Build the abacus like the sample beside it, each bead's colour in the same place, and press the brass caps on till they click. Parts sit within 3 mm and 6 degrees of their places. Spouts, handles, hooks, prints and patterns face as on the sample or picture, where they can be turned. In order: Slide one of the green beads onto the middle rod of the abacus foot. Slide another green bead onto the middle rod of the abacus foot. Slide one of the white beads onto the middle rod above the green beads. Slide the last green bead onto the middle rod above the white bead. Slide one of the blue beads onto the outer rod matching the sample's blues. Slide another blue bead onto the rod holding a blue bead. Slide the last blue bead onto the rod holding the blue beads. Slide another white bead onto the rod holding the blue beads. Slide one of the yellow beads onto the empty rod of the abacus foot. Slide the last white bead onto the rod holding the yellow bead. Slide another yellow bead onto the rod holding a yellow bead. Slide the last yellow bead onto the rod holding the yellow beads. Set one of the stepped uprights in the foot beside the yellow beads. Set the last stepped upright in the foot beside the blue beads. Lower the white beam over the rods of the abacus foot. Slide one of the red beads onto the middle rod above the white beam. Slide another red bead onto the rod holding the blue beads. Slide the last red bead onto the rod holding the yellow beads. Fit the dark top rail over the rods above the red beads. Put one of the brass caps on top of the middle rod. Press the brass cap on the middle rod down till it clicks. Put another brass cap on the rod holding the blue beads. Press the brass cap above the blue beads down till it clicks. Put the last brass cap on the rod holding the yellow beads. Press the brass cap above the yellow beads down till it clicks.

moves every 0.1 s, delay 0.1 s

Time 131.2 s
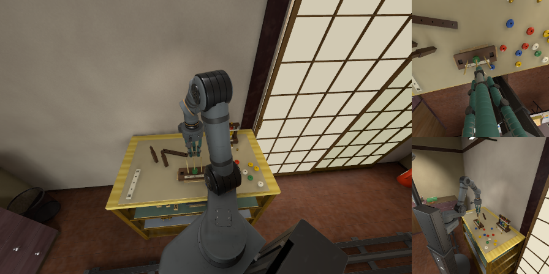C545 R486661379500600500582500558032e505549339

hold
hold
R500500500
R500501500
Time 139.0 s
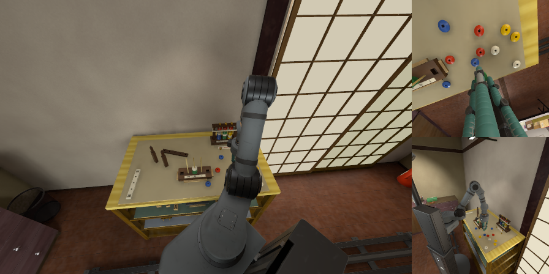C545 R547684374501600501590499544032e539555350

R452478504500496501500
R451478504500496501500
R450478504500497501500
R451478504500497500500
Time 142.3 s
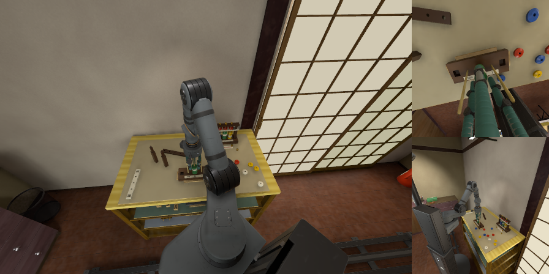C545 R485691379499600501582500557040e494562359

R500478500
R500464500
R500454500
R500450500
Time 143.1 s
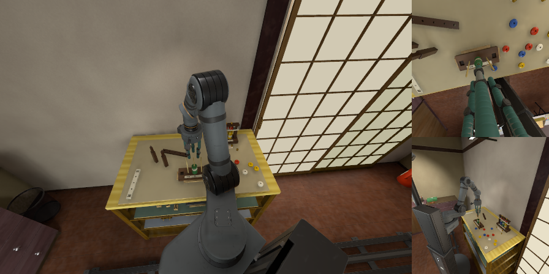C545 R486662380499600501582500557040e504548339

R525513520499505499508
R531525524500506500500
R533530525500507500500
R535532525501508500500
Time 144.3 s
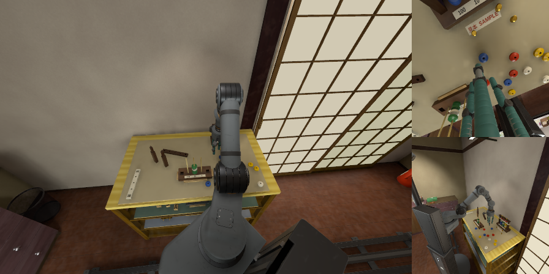C545 R525693409500600499595501532048e524573373

R509526507
R502514503
R500505501
R499501501501500500500
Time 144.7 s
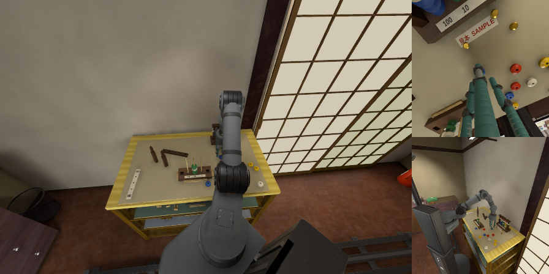C545 R530704412500600500596500530048e527582379

R500500500
hold
hold
R499506500
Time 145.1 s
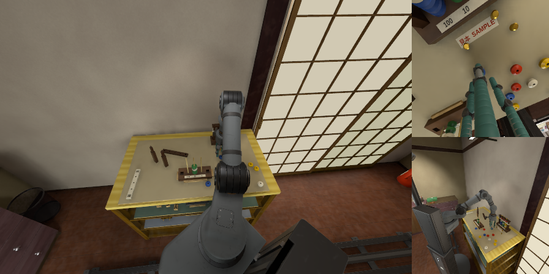C545 R530705413500600501596500530048e527582379

R499512501
R500515501
R500515501500500500460
R500510500500501500460
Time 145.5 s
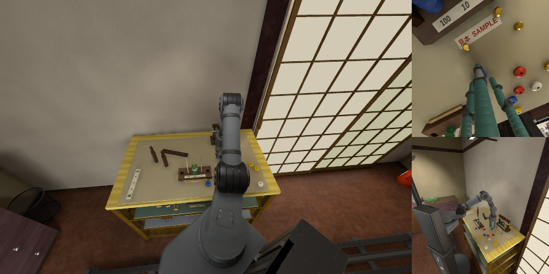C545 R530710413500600500596500530048e527585381

R500504500500500500460
R500501501501500500460
hold
hold
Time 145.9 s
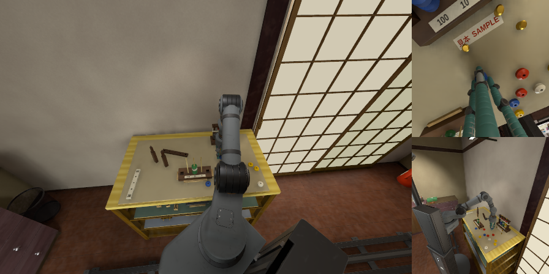C545 R530711413500600501596500529032e527587382

R500500500
hold
R500495500
R500485500
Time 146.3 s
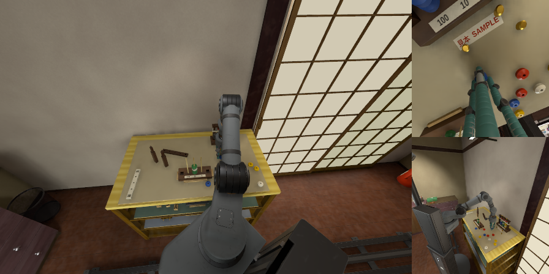C545 R530711413500600501596500529032e527587381

R500472499
R500460499
R497452497
R492450494
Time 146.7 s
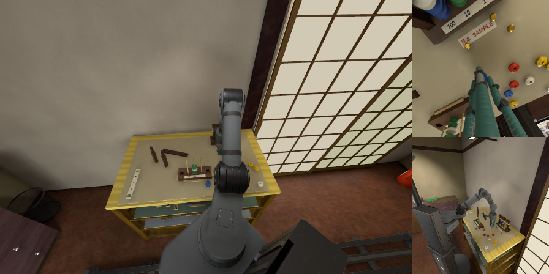C545 R530698413500600502596500529032e527579377

R484453490
R475457485e487472473
R468464481
R463471476
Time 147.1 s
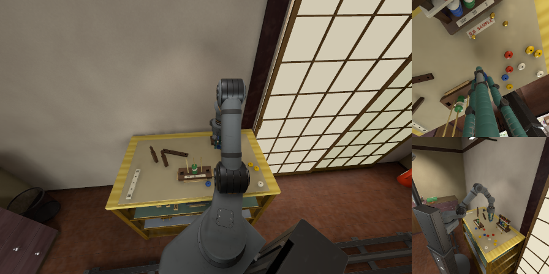C545 R522678408500600502596499529032e523564366

R459478474
R457483474
R457485473
R457485473
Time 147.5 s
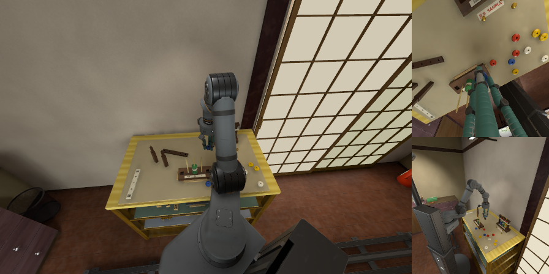C545 R504668397500600502596499529032e514555354

R457485473
R457485472
R458487474
R461491476
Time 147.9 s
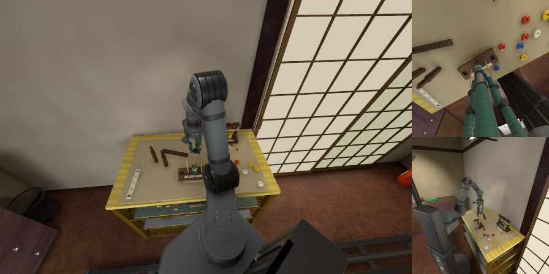C545 R486662385500600501596500529032e504550344

R471500481
R482510489
R491513495
R497508499
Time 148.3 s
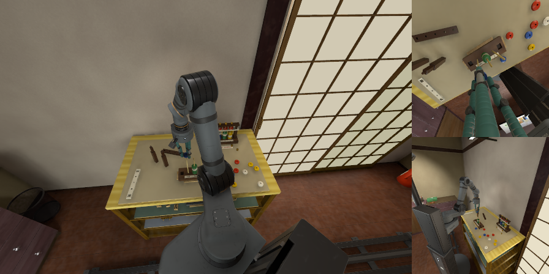C545 R475663379500600501596500529032e497549340

R500502500
hold
hold
hold
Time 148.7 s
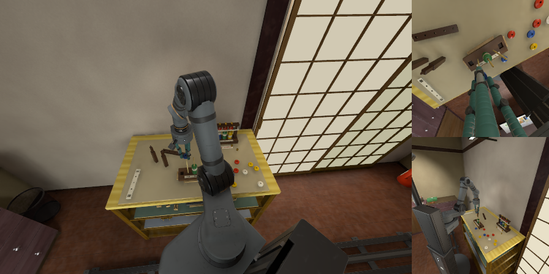C545 R474664378500600501596500529032e496550341

R500507500
R500515500
R500522500
R500528500
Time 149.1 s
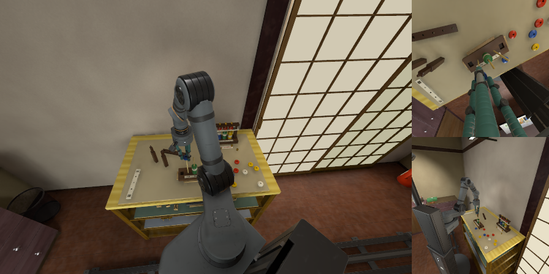C545 R474669378500600501596500529032e494551343

R500538500
R500547500
R500551500
R500550500
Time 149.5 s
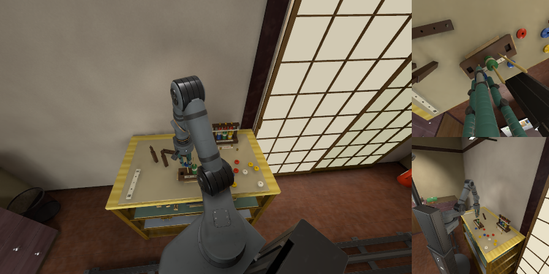C545 R474686378500600500596500529032e488558353

R500541500
R500531501500500501510
R500517500500500500508
R500507500
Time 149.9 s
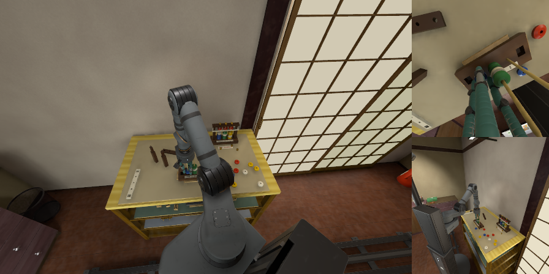C545 R475703378500600500596500529035e482571365

hold
hold
hold
hold
hold
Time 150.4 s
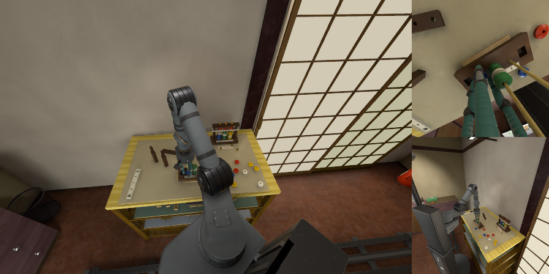C545 R474704378500600500596500529040e480572366

hold
R500489500
R500477500
R500462500
R501452499
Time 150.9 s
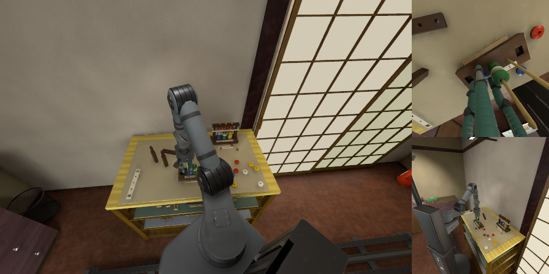C545 R474699378500600500596500529040e482568363

R500447500500500500500
R500446500
R500446500
R502448500
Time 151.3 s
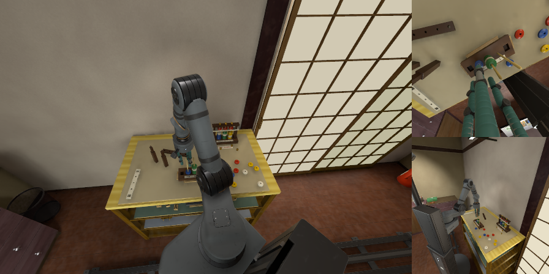C545 R474677378500600501596500529040e491554348

R509458500e523487476
R518471499499499500500
R532490500499497500500
R543506500499496500508
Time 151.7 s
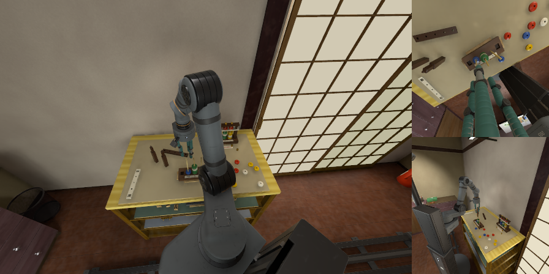C545 R479659378500600501595500530040e501548337

R550515499500496500500
R552518499500495500500
R552518498500495499500
R552518498500495499500
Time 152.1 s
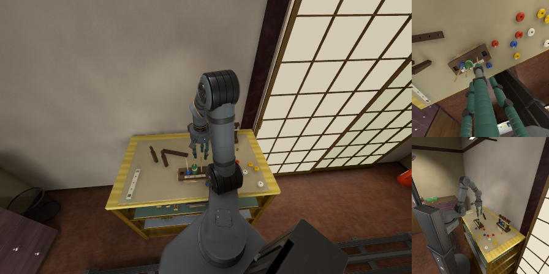C545 R499663378499600501593501536048e511548338

R552518499500495499500
R552519499500496500500
R551521499500496500500
R549525499500495499500
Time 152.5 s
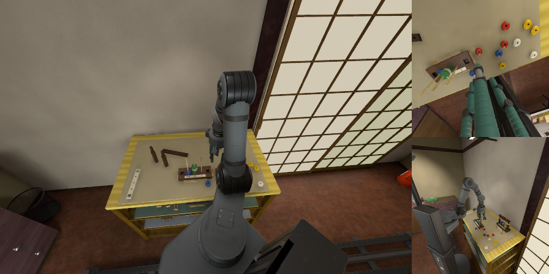C545 R521672377499600501590500543048e524550343

R542533499500496499500
R534540499500497499500
R525546500
R516547501
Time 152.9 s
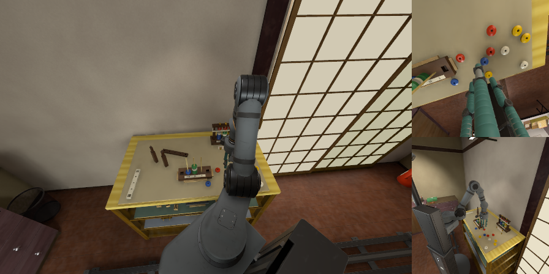C545 R538683376499600500588500548048e537557354

R508541500
R502530501501500500500
R499516501
R499505501
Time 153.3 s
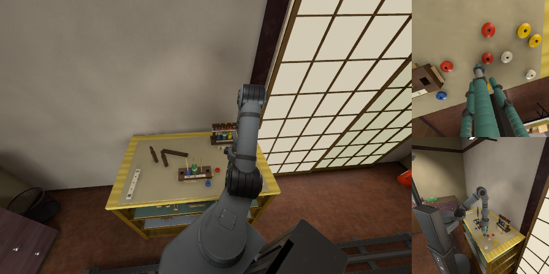C545 R545703376500600500587500549048e542571367

hold
hold
R499506501
R499512501
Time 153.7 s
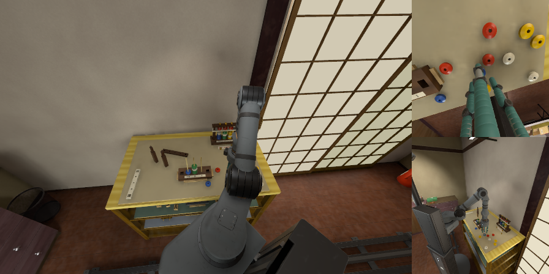C545 R544705376500600500587500549048e542572368

R500515501
R500514500500500500460
R500510500500500500460
R500504500500500500460
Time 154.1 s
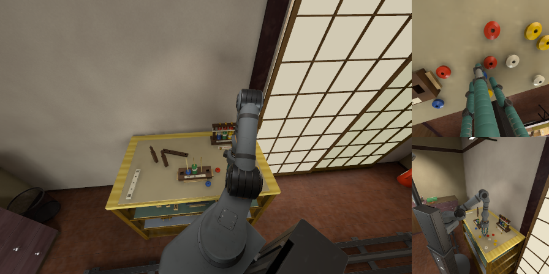C545 R544710377500600500587500549048e543578372

R500501500501500500460
R500500500501500500465
hold
hold
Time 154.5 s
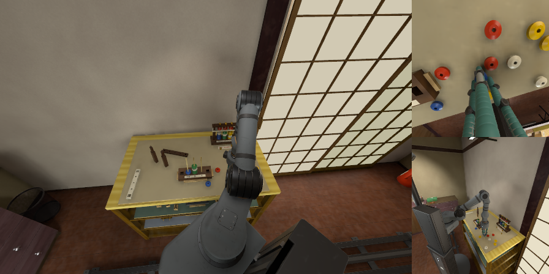C545 R544712377500600501587500549032e543579373

hold
hold
R500489500
R500476500
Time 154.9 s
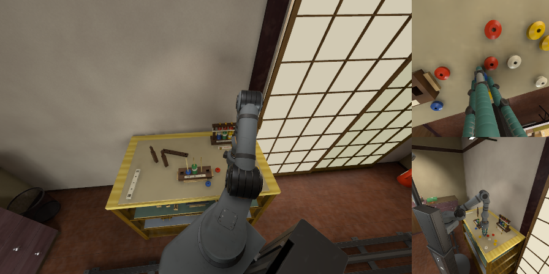C545 R544712377500600501587500549032e543579373

R500462499
R499452499
R495447500
R489447500499500500500e488464455
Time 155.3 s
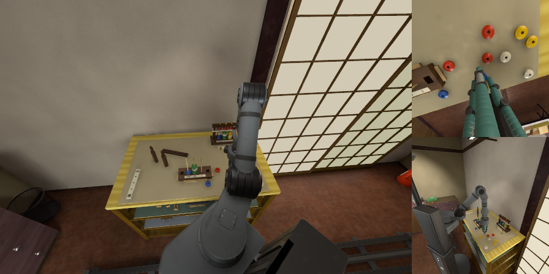C545 R544696377500600502587499548032e541565362

R479451500499501500500
R469456500499502500500
R457466501499504500500
R449475502499505500500
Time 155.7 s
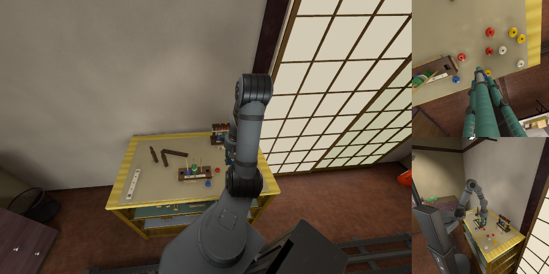C545 R536675377500600501588499547032e533552344

R446483502499505500500
R445487501500505501500
R445489501500505501500
R444488501500505501500
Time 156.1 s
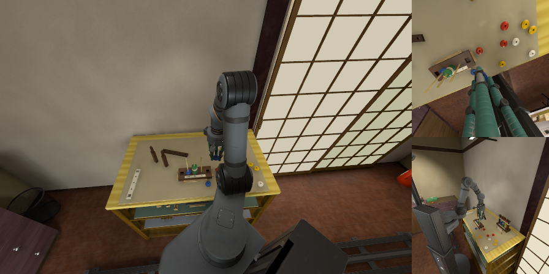C545 R514666377501600501592499540032e520548338

R444488501500505501500
R445489501500505501500
R449493501500504500500
R454497501500504500500
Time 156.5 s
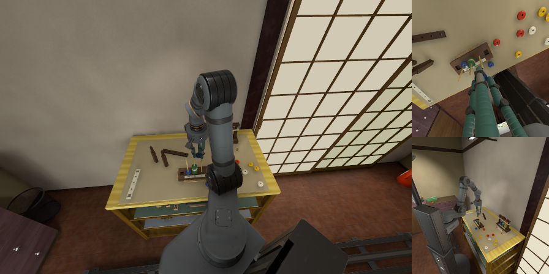C545 R490661378500600501594500533032e507548337

R467506501500503501500
R482514501
R494512501
R499505500
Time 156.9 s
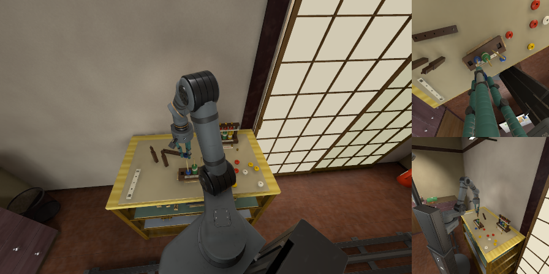C545 R475662378501600500596499529032e497550341

hold
hold
hold
hold
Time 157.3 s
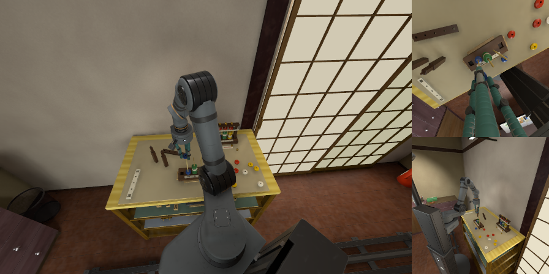C545 R474665378500600501596500529032e496550341

R500506500
R500513500
R500520500
R500524500
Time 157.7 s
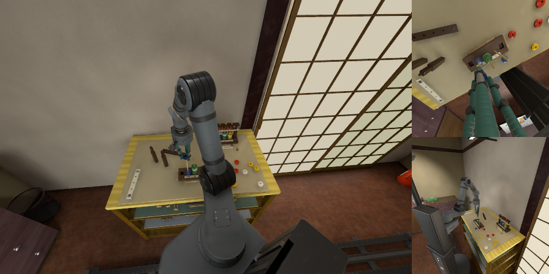C545 R474667378500600501596500529032e495551343

R500533500
R500541500
R500547500
R499546500
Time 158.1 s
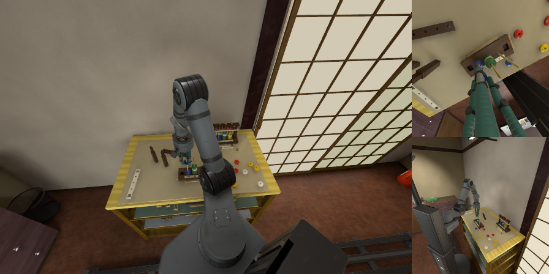C545 R474682378500600500596500529032e489557352

R500537500
R500527500501500500510
R500516500500500500508
R500506500
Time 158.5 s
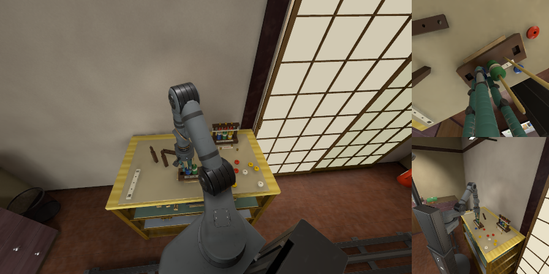C545 R474698378500600500596500529033e483568362

hold
hold
R500500500
hold
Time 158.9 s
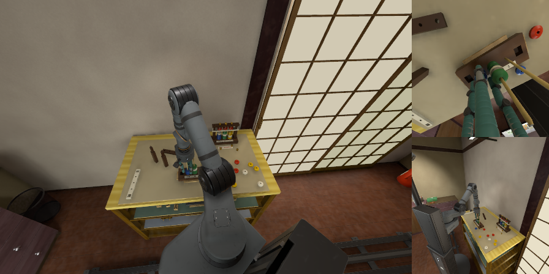C545 R474700378500600500596500529040e482569363

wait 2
R500490500
R500478500
R500464499
R500454499500500500500
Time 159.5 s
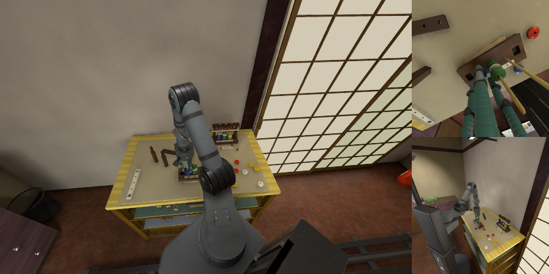C545 R474697378500600500596500529040e484566360

R501448500
R502448499
R508456496500502500500
R514467493500505500500
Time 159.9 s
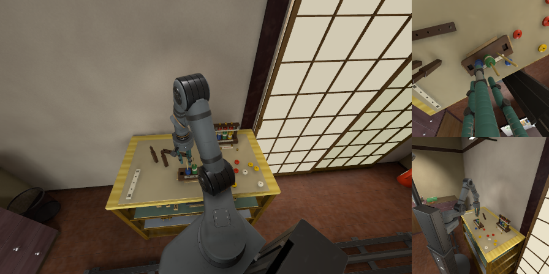C545 R475674378499600501596500529040e493553346

R521480489499511499500
R525491487499516499508
R526498486499519500500
R526501486499519500500
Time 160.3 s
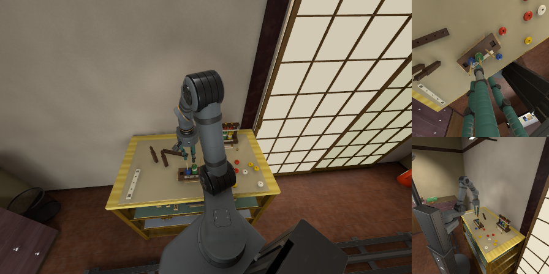C545 R483664374500600501599500515041e501548336

R527504486499518500500
R526507486500518499500
R524510487500518499500
R522514488500517500500e517502504
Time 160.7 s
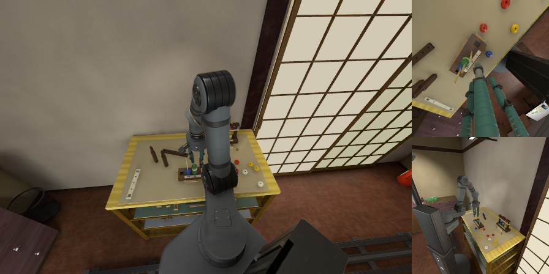C545 R494666368500600501599501487048e507546332

R520518490499512500500e522506512
R518522491499506500500e519509516
R514528493500503500500e510513521
R510539494e499521530
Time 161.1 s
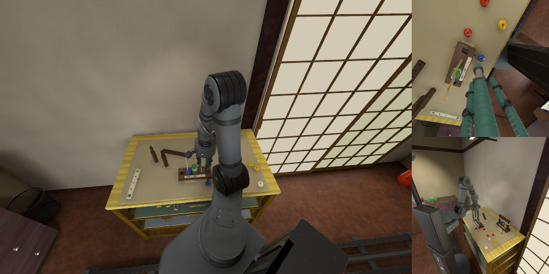C545 R502673363500600500595500469048e514548336

R506547496e490531536
R503549499
R501546500
R499537500
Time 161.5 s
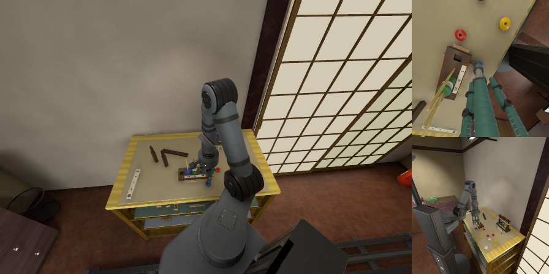C545 R506692361500600500595500468048e511560351

R499527499
R500514500
Re517507476
R500500500
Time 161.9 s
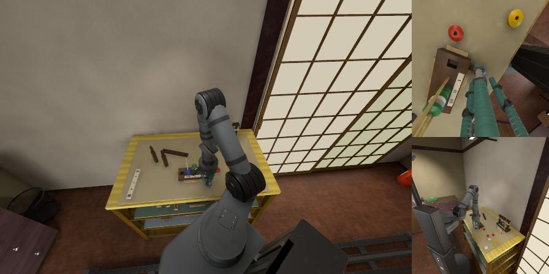C545 R506705361500600500595500468048e506572360

Re518503473
Re518503473
Re519502473
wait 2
R500506501
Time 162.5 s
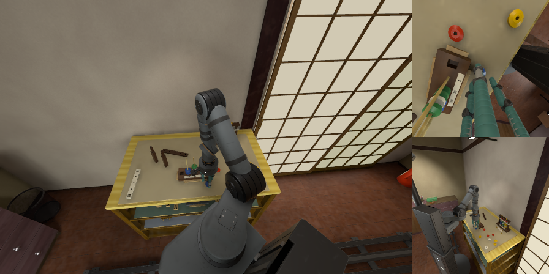C545 R506705361500600501595500468048e506572360

R500512501
R500515501
R500514500500500500460
R500509500500500500460
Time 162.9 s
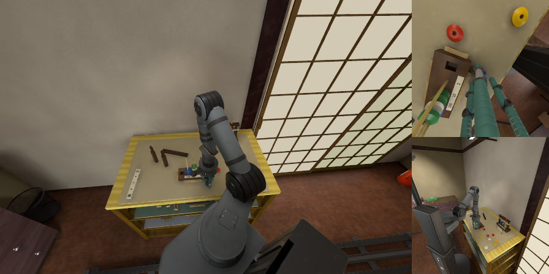C545 R506709362500600500595500468048e504576363

R500504500500500500460
R500501500500500500460
R500501500500500500466
hold
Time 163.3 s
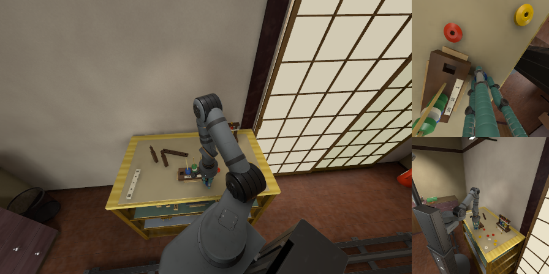C545 R506711362500600500595500468033e503579364

hold
hold
hold
R500489500
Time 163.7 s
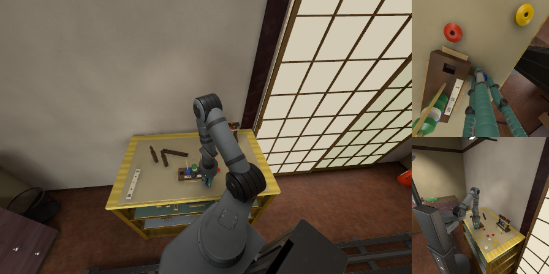C545 R506711362500600500595500468032e503579364

R500477500
R500462499
R500452500
R498447501e533459447
